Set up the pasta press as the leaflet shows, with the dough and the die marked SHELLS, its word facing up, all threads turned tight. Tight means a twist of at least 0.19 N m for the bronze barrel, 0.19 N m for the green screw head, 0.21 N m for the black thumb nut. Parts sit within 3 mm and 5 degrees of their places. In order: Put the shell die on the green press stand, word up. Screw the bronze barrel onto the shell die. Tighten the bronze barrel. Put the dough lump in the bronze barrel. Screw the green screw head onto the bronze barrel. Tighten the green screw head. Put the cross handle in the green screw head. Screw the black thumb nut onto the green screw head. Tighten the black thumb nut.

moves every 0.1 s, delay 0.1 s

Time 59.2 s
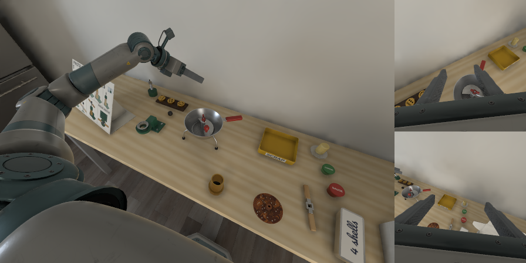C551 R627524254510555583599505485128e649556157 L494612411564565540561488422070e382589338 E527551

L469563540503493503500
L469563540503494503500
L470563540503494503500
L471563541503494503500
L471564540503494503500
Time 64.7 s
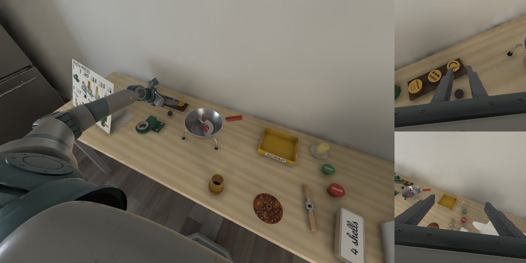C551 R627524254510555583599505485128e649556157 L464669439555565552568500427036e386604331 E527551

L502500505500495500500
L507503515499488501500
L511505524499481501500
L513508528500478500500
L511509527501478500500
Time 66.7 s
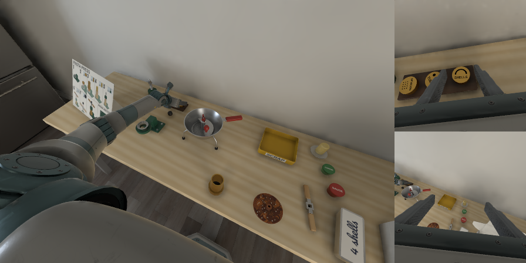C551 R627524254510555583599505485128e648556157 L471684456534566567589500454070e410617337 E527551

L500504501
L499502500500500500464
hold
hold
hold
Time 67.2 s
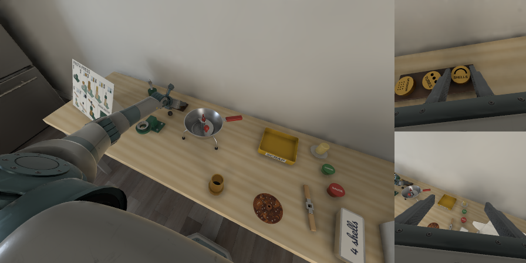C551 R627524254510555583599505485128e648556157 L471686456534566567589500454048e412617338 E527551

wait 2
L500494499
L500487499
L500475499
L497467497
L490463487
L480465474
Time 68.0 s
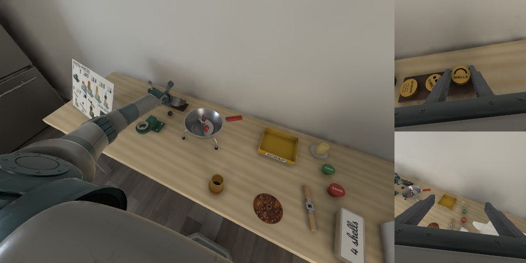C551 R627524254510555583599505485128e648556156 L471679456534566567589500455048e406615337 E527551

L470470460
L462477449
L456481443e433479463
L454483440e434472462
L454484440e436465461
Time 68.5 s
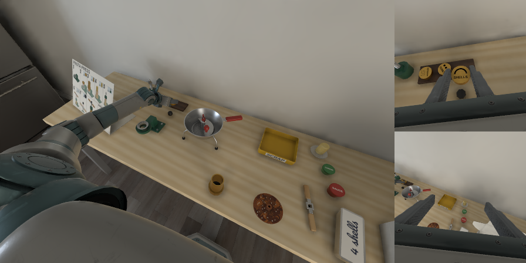C551 R627524254510555583599505485128e649556157 L459669440534566568589501455048e386611327 E527551

L455485441e441460462
L458487445e449457466
L462488450e456452472
L466490456e464453477
R500500499 L471492462e472457482
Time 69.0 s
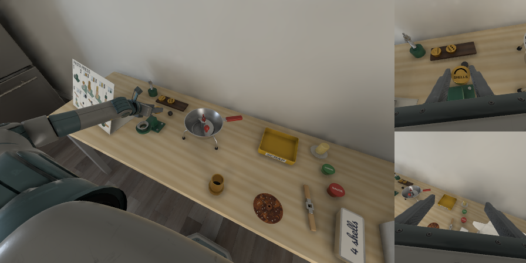C551 R627524254510555583599505485128e649556157 L439663415534565568589500455048e359591310 E527551

L475493467
L478495470
L479497472
L480500474
L484506479e491501479
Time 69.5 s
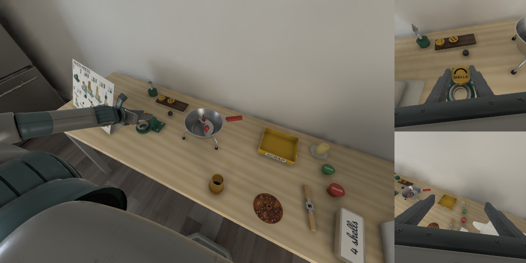C551 R627524254510555583599505485128e649556157 L429661403534566567589500455048e352579304 E527551

L487512485e495516478
L492515492e499523482
L496514496e502522488
L499510498e503518492
L500506499e502513494
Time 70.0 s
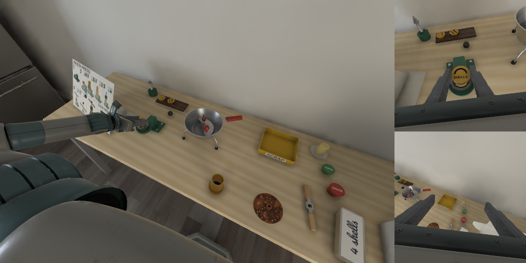C551 R627524254510555583599505485128e649556157 L424666398534566567589500455048e350585296 E527551

L500503499e501508496
hold
hold
hold
hold
L498499498
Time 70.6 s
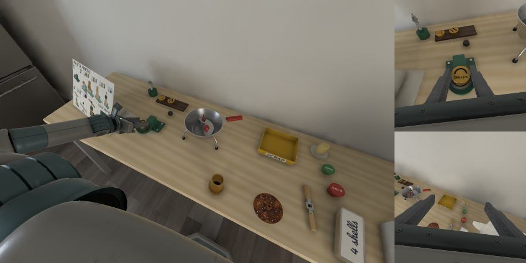C551 R627524254510555583599505485128e649556157 L424668398534566567589500455048e350587295 E527551

L497500498e500504496
L497502498e501508494
L498503499e502511494
L499503500e502512494
L500503500e502511495
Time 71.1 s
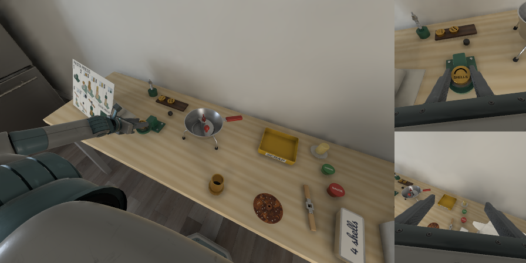C551 R627524254510555583599505485128e649556157 L424669397534566567589500455048e351589293 E527551

L500503499e503511495
L500504499e503511495
hold
hold
hold
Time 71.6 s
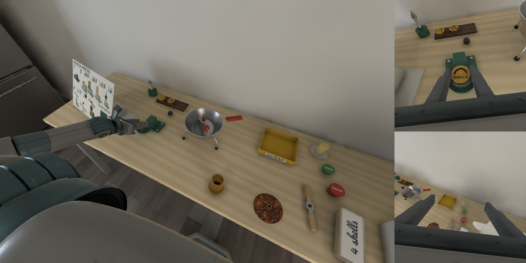C551 R627524254510555583599505485128e649556157 L424670398534566567589500455048e352593291 E527551

hold
L499500499500500500518
hold
hold
hold
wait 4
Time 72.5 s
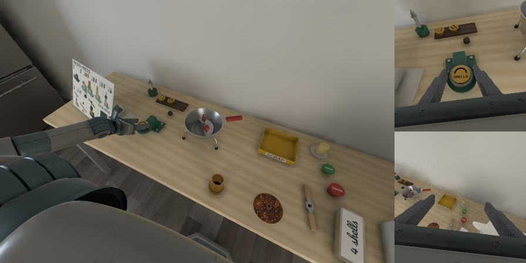C551 R627524254510555583599505485128e649556157 L424671398534566567589500455066e352593291 E527551

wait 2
L499493497e499501495
L498487494e497501490
L498480490500501501500e495497487
L501476485500503504500e493492488
L517477477498509511500e495484504
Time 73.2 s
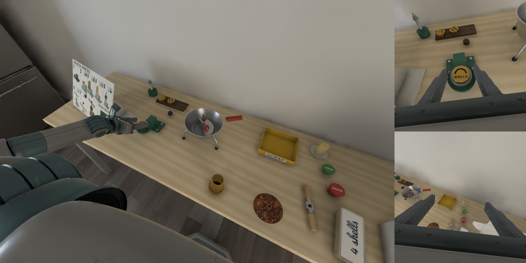C551 R627524254510555583599505485128e649556157 L423665395534566567589501454066e350592287 E527551

L535482470497515518518e499478523
L545488469496518521500
L545494470495519521500e511490539
L542497471495519520500e516509531
L542499471494520520500e523528526
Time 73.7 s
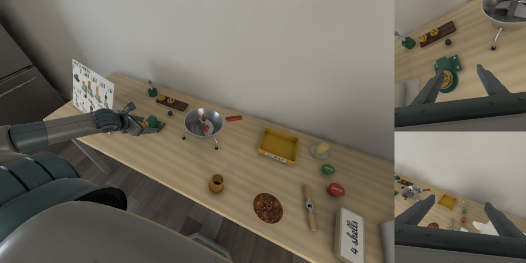C551 R627524254510555583599505485128e649555157 L439661383528578555572521434084e352588299 E527551

L543499470494521519500e528536526
L546499469493523519500
L547500468493524518500
L550499466492525518500
L556500462490528518500
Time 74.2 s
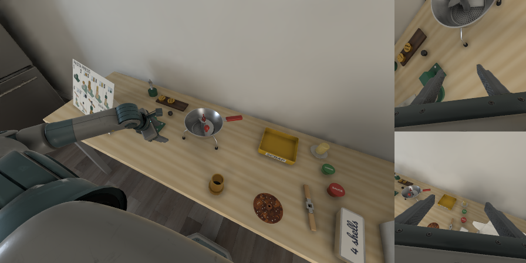C551 R627524254510555583599505485128e649555157 L459661370520590540539530413084e367603311 E527551

L561499457489530518500
L564498454489530517500
L565497452489529515500e582531544
L565496450489528513500e580512548
L564495449490525511500e577493553
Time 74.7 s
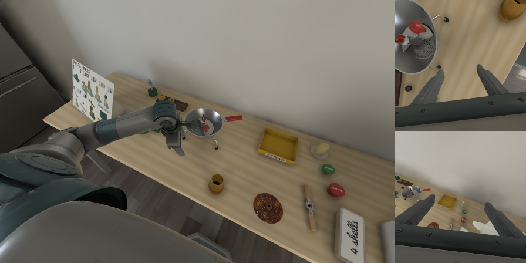C551 R627524254510555583599505485128e648555157 L486661351510598518493519402084e398618330 E527551

L562494448491523509500e575479554
L559495446491520507500e575472550
L555495444491517505500e574468544
L550497445492514504500e572466537
L540501449493511503500e563471527
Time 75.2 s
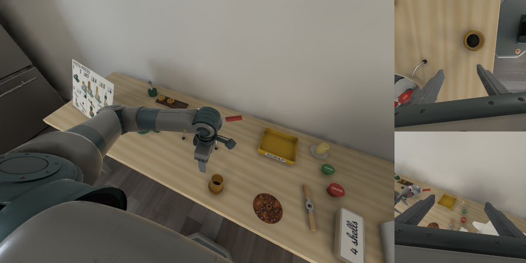C551 R627524254510555583599505485128e648556157 L511659328502600505462505407084e430607350 E527551

L529506458495508502500e549484514
L517510471496505501500e528497504
L508511483e513504499
L502508492
hold
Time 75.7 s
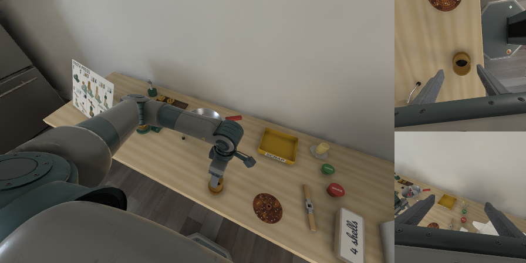C551 R627524254510555583599505485128e648555157 L519662317500600500455500411084e443604353 E527551

hold
hold
hold
hold
hold
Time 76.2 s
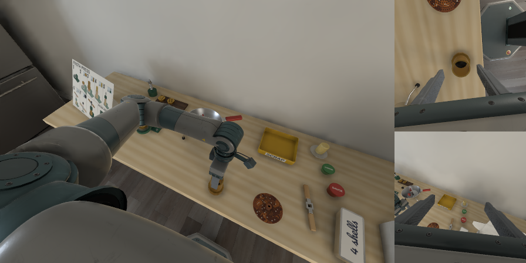C551 R627524254510555583599505485128e648555157 L519663317500600500455500411084e443605353 E527551

hold
L498500500
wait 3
L498506500
L497514499
L496526499
L497534499
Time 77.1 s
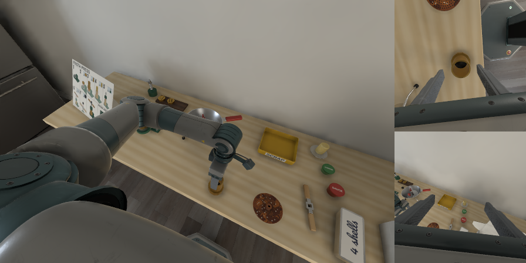C551 R627524254510555583599505485128e648555157 L518666317500600500455500411084e442605353 E527551

L497535499
L498531500
L498523499
L499515500
hold
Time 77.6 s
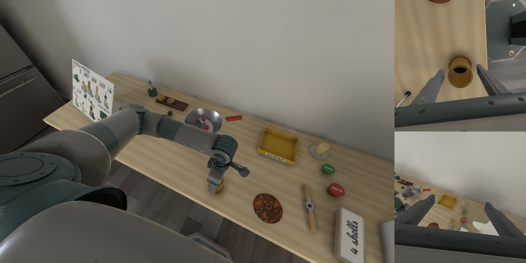C551 R627524254510555583599505485128e648555157 L518679317500600500455500411084e439612349 E527551

L499503500500500500460
L499500499500500500460
L499500499500500500460
L499499499500500499485
hold
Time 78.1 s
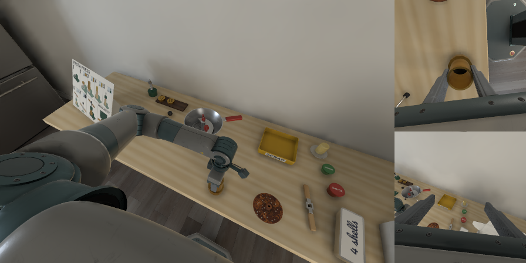C551 R627524254510555583599505485128e648555157 L518680317500600500455500411054e439612348 E527551

hold
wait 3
L499494500
L499487500
L498475501500497500500
L496465503500492500500
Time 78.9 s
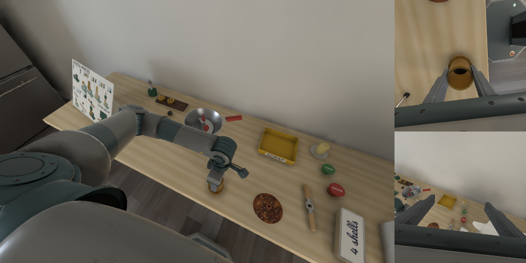C551 R627524254510555583599505485128e648555157 L518678317500600500455500410054e439611349 E527551

L486458512500479500500
L475457524500466500500
L462461535500453500500
L454466541500446500500
L450471543500442500500
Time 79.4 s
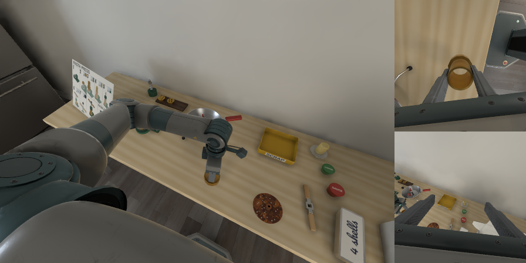C551 R627524254510555583599505485128e648555157 L509662325500600500497500400054e426605351 E527551

L449474543500441500500
L450477541500441501500
L451478540501441501500
L451479540501440501500e451478488
L451480540501440501500e454476488
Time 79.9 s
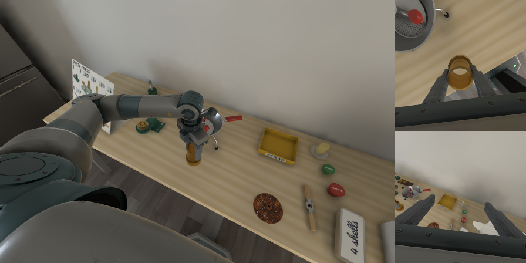C551 R627524254510555583599505485128e648556157 L489653343501600500574499433054e403597347 E527551

L450481540500440500500
L451481539500440500500
L449481539500440500500
L449482539501441501500
L447482541501441501500
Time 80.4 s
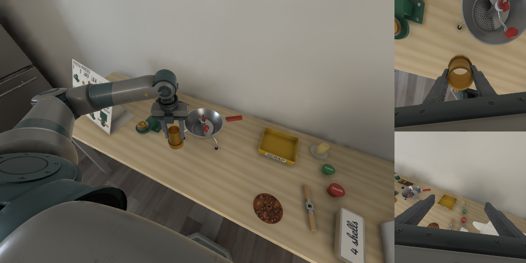C551 R627524254510555583599505485128e649556157 L471647358501600500600499506054e387589341 E527551

L446483542501441501500
L443485543500440500500
L441488544500441500500
L439493545500443500500
L439498545501445501500
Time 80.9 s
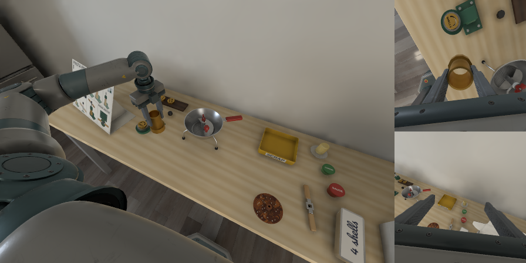C551 R627524254510555583599505485128e649556157 L445641379501600499552500585054e372578333 E527551

L442509543501450501500
L448521537501456501500
L462533527501464501500
L476539516501472501500
L489534507500483501500e504510501
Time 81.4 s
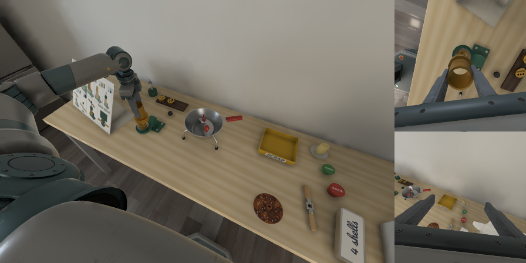C551 R627524254510555583599505485128e649556157 L424649395500600500487500599054e369578329 E527551

L496524501
L500513499
L502506498
L501502498
hold
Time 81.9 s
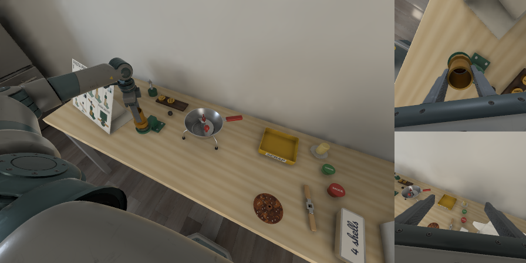C551 R627524254510555583599505485128e649555157 L422658396499600500477500597054e370580330 E527551

hold
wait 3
L501496498
L502496497
hold
hold
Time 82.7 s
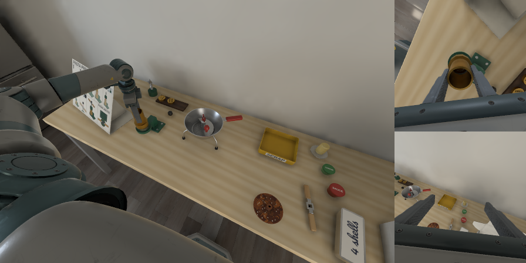C551 R627524254510555583599505485128e649555157 L423658396499600500477500597054e370580330 E527551

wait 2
L500497499
L501498500
L501500500
L501501499
L500502499
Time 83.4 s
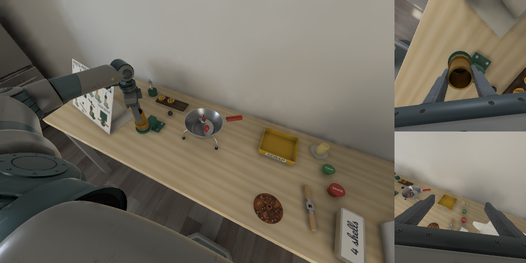C551 R627524254510555583599505485128e649555157 L423659396499600500477500597054e371581330 E527551

L500502498
L500503499
L500503499
hold
L500499499
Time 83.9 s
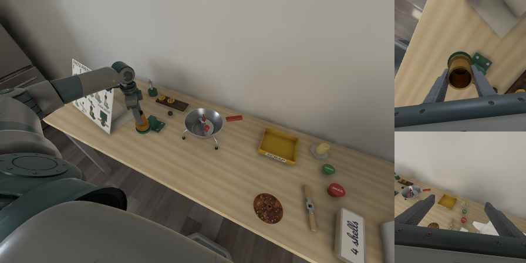C551 R627524254510555583599505485128e649555157 L423661396499600500477500597054e371581330 E527551

hold
hold
L500499499500514500500
L500499499500529500500
L500499498500547500500
L500499498500559500500
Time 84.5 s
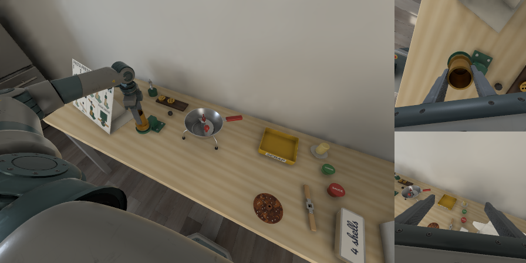C551 R627524254510555583599505485128e649556157 L423661396499600500504500600054e371581330 E527551

L500499498500567500500
L500499498500570500500
L500499498500571500500
L500499497500571500500
L499499497500571500500
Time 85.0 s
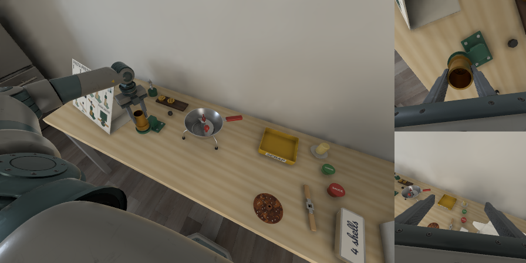C551 R627524254510555583599505485128e649555157 L423661396500600500587500550054e370580330 E527551

L499499497500571500500
L499499498500572500500
L499499498500572500500
L499498498500571500500
L498498498500571500500
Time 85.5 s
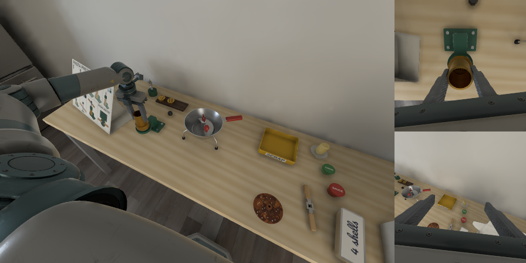C551 R627524254510555583599505485128e649555157 L423661396500600500591500459054e370579330 E527551

L498498498500571500500
L498498498500571500500
L498498499500571500500
L498498499500571500500
L498498499500571500500e502496503
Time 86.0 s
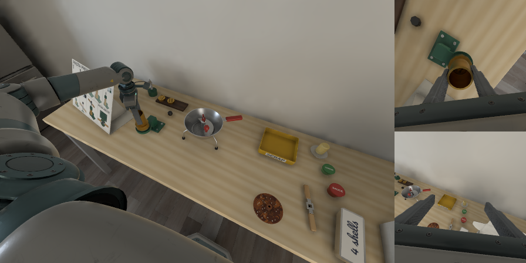C551 R627524254510555583599505485128e649555156 L423661396501600500501500400054e370577330 E527551

L498498499500571500500
L499498499500571500500
L499498499500571500500
L499497499500571500500
L499497499501571500500
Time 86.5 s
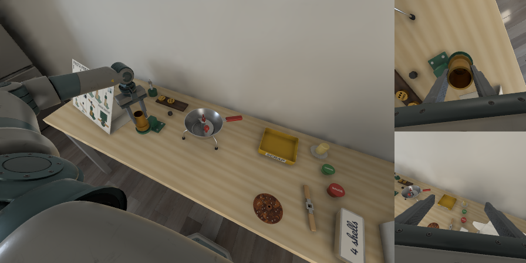C551 R627524254510555583599505485128e649556157 L423662396500600499414500449054e370577331 E527551

L499497499501571500500
L499497499501569500500
L499497499501556500500
L499497499500541500500
L499497499500523500500
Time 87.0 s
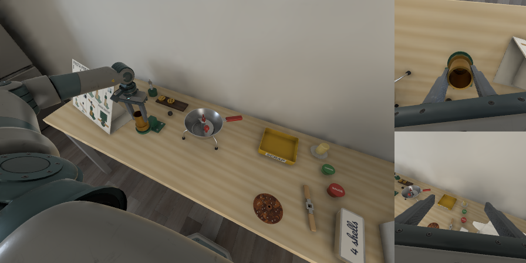C551 R627524254510555583599505485128e649556156 L423662396500600499406500535054e370576331 E527551

hold
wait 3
L499499499500500500514
hold
hold
hold
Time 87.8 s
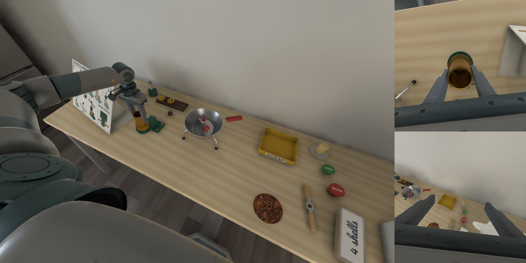C551 R627524254510555583599505485128e649556157 L423662396500600499410500544054e370576332 E527551

hold
hold
L500499499500496500500
L500499499500477500500
L500499499500454500500
